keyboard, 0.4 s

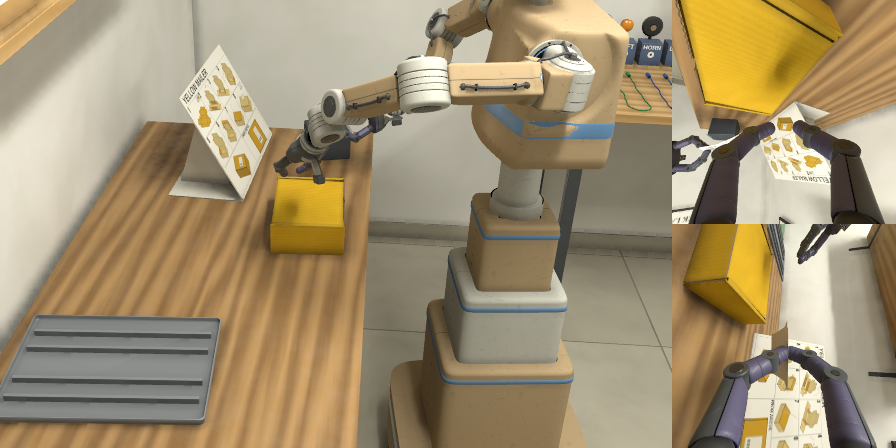R 39 888 2063, -80 17 -58, -20 -98 -2, 0, tips 0 -2 144, 0 8 145. L -70 872 1794, -31 74 59, -89 0 -46, 20, tips 0 18 146, 0 -18 146. Base. Camera 1048, 2 49 87, 100 -3 0

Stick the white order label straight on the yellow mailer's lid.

R> a20 r1 s101 e3 l1
